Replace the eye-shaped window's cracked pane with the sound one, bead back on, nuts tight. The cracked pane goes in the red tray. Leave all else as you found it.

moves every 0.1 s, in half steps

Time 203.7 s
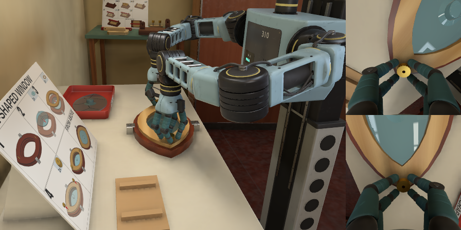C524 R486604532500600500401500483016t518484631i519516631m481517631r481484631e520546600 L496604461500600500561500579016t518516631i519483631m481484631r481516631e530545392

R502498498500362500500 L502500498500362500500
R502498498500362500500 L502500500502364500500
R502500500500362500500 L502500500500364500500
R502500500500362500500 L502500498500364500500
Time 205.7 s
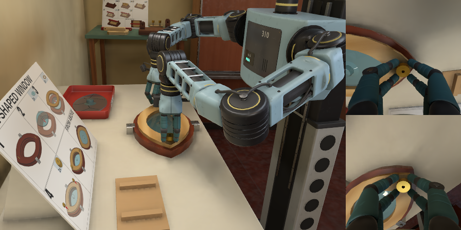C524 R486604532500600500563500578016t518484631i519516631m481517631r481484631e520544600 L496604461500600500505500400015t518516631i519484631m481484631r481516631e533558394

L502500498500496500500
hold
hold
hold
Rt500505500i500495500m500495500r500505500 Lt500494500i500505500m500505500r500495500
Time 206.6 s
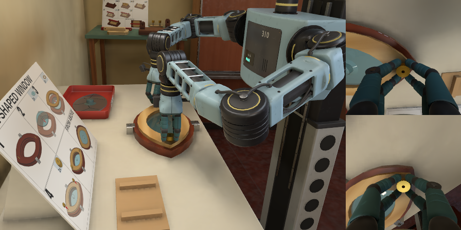C524 R486604532500600500561500579006t518489631i519511631m481511631r481489631e520544600 L496604461500600500507500400005t518510632i519488631m481489631r481511631e533559394

Rt500505500m500495500r500505500 Lt500494499i500501500m500505500r500495500
Rt500501500i500499500m500499500r500501500 Lm500506500r500495500
Rt500504498i500495498m500495498r500505498 Lt500495498i500505498m500504498r500496498
Rm500495497 Lt500494497i500508497m500506497r500495497
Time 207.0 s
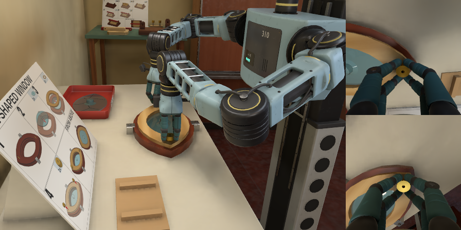C524 R486604532500600500561500579002t518491632i519510632m481509632r481491632e520544600 L496604461500600500507500400001t519507632i519489632m481492632r481507632e533559394

hold
R502498499500526500500r500504498 L502498500500524500500
R502498499500568500500 L502498500500568500500
R502500499500608500500 L502498500500608500500
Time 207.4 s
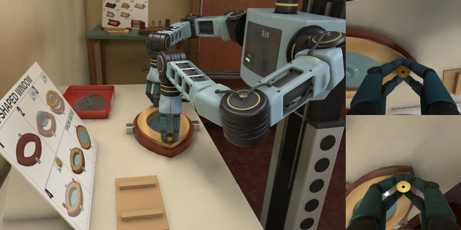C524 R486604532500600500572500570000t519492631i519508631m481508630r481493631e520544600 L496604461500600500493500400000t519505631i519491631m481493631r481507630e533558394

R502500498502630500500 L502498498500630500500
R502498498502638500500 L502498498502636500500
R502498498500640500500e498498500 L502498498500638500500
R502498498500640500500 L502498498500638500500
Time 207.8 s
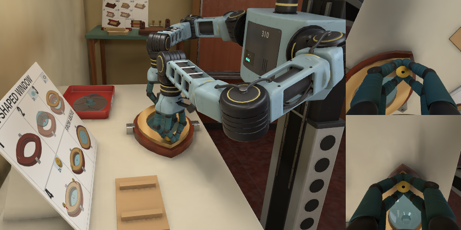C524 R486604532500600500600500509000t519492631i519508631m481508630r481493630e520545600 L496604461500600500432500427000t519505631i519491631m481493631r481507630e532555393

R502500498500638500500 L502498498500638500500
R502500498500638500500 L502500498500638500500
R502500498500638500500 L502498498500638500500
R502500498500640500500 L502498498500638500500
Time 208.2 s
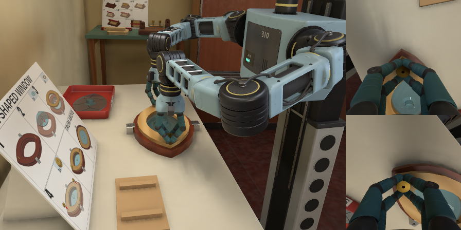C524 R486604532500600500574500433000t519493631i519507631m481508630r481493630e520545600 L496604461500600500400500500000t519505631i519491631m481493631r481507630e531552393

R502498498500640500500 L502498498502638500500
R502498498500640500500 L502498498502638502500
R502498498500638500500e498496500 L503498497502638502500
R502498498500638500500 L503498497500638502500
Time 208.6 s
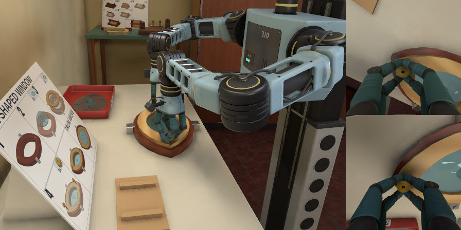C524 R486604532500600500491500400000t519493631i519507631m481508630r481493630e520546600 L496604461500600500439500579000t519505631i519491631m481493631r481507630e531550393

R502498499500640500500 L503498497500638500500
R502498498500640500500 L500498498500638500500
R502498498500640500500 L500498498500638500500
R502498498500638500500 L500498498500638500500
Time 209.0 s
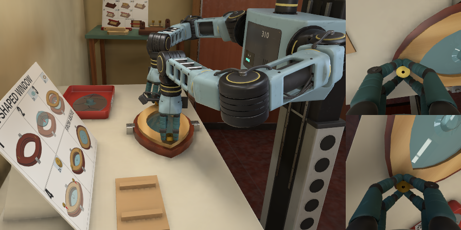C524 R486604532500600500427500431000t519493631i519507631m481508630r481493630e520546600 L496604461500600500506500600000t519505631i519491631m481493631r481507630e530547392

R502498498500638500500 L500498498500638500500
R502498499500638500500 L500498498500638500500
R502498499500640500500 L500498498501638502500
R502498499500640500500e500500500 L500498498502640500500
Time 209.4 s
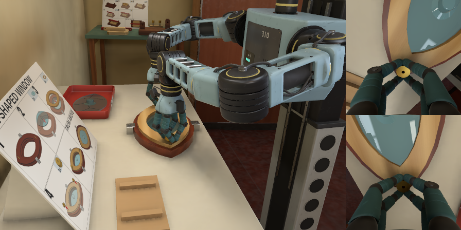C524 R486604532500600500401500517000t519493631i519507631m481508630r481493630e520547600 L496604461500600500583500555000t519505631i519491631m481493631r481507630e530545392

R502498499500640500500 L500498498500640500500
R502498499500638500500 L500498498500638500500
R502498499502638500500 L500498498500638502500
R502498499502638500500 L500498498500638500500
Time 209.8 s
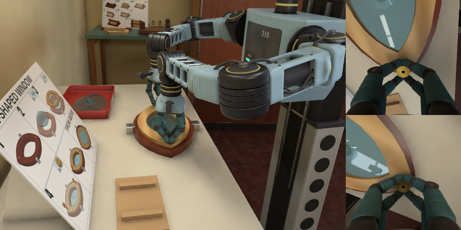C524 R486604532501600500445501584000t519493631i519507631m481508630r481493630e521547600 L496604461500600500597500477000t519505631i519491631m481493631r481507630e530544392

R502498499502640500500e498500500 L500498498500638500500
R502498499500616502500 L500498498500614500500
R502498498500572502500 L502498498500570500500
hold
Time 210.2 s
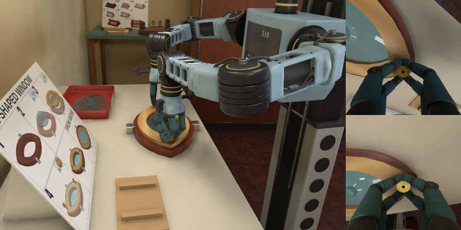C524 R486604532500600500507500600000t519493631i519507631m481508630r481493630e521547600 L496604461500600500564500423000t519505631i519491631m481493631r481507630e530542392

hold
hold
hold
R502498498500496500500i500496499m500496499r500504499 L500498498500496500500t499496499
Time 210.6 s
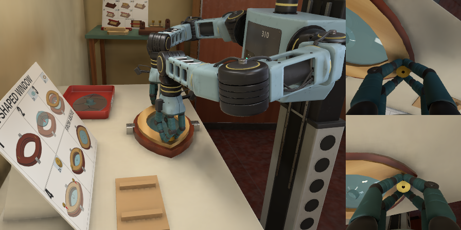C524 R486604532500600500514500599000t519493631i519507631m481508630r481493630e521547600 L496604461500600500558500419000t519505631i519491631m481493631r481507630e530542392

R502498498500484500500t500500499i500499499m500499499r500501499 L500498498500486500500t499500499i500503498m500501499r500498499
R502498498500448500500t500495500i500505500m500504500r500495500 L502498498500448500500t499506500i500497500m500495500r500504500
R502498498500406500500t500492500i500508500m500508500r500492500 L502498498500408502500t499510500i500493500m500491501r500508501
R502498498500378500500t500491501i500508500m500509501r500491501 L502498498500378502500t500510500i500492500m500491500r500509501
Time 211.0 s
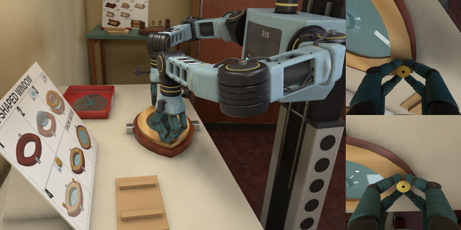C524 R486604532500600500480500598009t519487631i519512631m481512630r481488630e521547600 L496604461500600500582500443007t519512631i519488631m481488631r481511631e530543392

R502498500500366500500i500507500m500507501 L502498498502366500500t500508500i500492500m500493500r500509501
R502498500500362500500t500498500i500503500m500503500r500497500 L502500498502362500500t500503500i500496500m500497500r500504500
R502498500500360500500m500501500r500499500 L502500498502362500500i500499500r500501500
R502498499500360500500e496494499 L502500499500362500500t500499500
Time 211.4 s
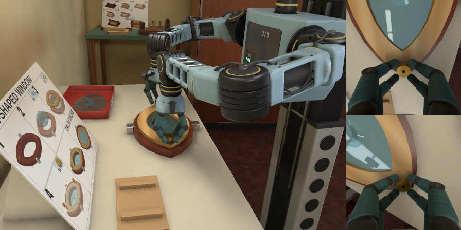C524 R486604532500600500415500552017t519484631i519517631m481516631r481484631e521547600 L496604461500600500598500520017t519517631i519483631m481483631r481517631e530545392

R502500499500362500500 L502498499500362500500e500504502
R502500499500362500500 L502498499500362500500
R502498498500362500500 L502498498500364500500
R502498498500362500500 L502500500500364500500
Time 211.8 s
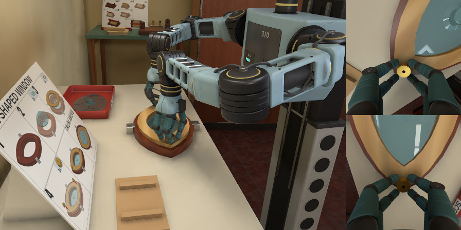C524 R486604532500600500404500473017t519484631i519517631m481516631r481484631e520546600 L496604461500600500553500585016t519516631i519484631m481483631r481516631e530546392

R502498498500362500500 L502500498500362500500
R502500498500362500500 L502500500500362500500
R502500500500362500500 L502498498500362500500
R502498500500360500500 L502498498500362500500
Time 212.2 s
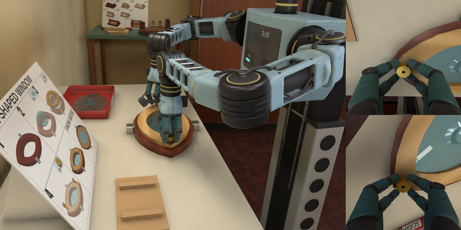C524 R486604532500600500454500411017t519484631i519517631m481516631r481484631e520546600 L496604461500600500474500597016t519516631i519484631m481483631r481516631e531548392

R502498498500360500500e496492499 L502498498500362500500
R502498498500362500500 L502500500500362500500
R500498498500362500500 L502500498500364500500
R502498498500362500500 L502500498500364500500
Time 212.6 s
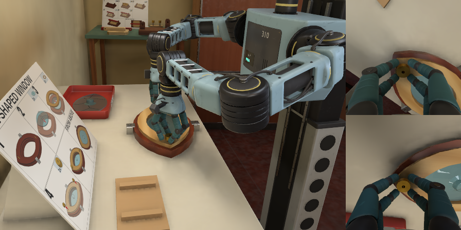C524 R486604532500600500534500406017t519484631i519517631m481516631r481484631e520545600 L496604461500600501412500547016t519516631i519484631m481483631r481516631e531550393

R502500498500362500500 L502500498500362500500
R502500498500362500500 L502500500500362500500
R502498498500362500500 L502498500500362500500
R502498498500360502500 L502498498500362500500
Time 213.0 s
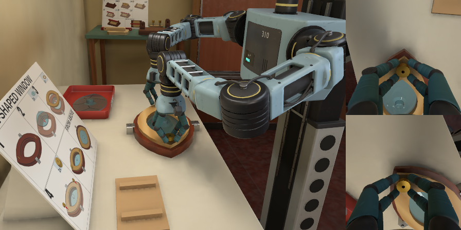C524 R486604532501600500592499460017t519484631i519517631m481516631r481484631e520545600 L496604461500600500405500468016t519516631i519484631m481483631r481516631e532553393

R502498498500360502500 L502500498500362500500
R502498498500362502500 L502500498500362500500
R502498500500362500500e498494500 L502500498500364498500
R502498500500362500500 L502498500500364500500
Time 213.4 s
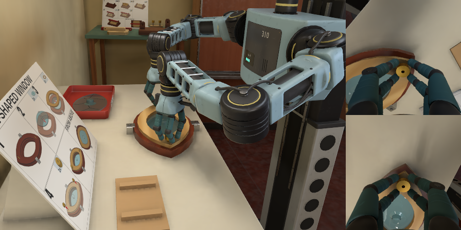C524 R486604532500600500595500531017t519484631i519517631m481516631r481484631e520545600 L496604461500600500450500414016t519516631i519484631m481484631r481516631e532556394

R502500500500368500500 L502500498500370500500
R502498498500406502500 L502500500500408500500
L502500498500450500500
R502498498
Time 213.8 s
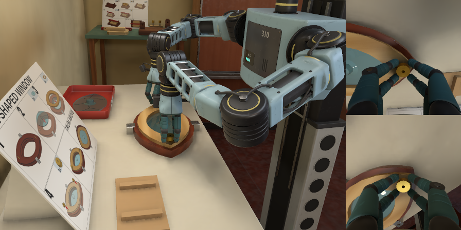C524 R486604532500600500560500580016t519484631i519517631m481516631r481484631e520544600 L496604461500600500508500400016t519516631i519484631m481484631r481516631e533559395

hold
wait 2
Rt500504500i500496500m500496500r500505500 Lt500495500i500504500m500505500r500495500
hold
Rt500504500i500496500 Li500504500m500505500r500495500
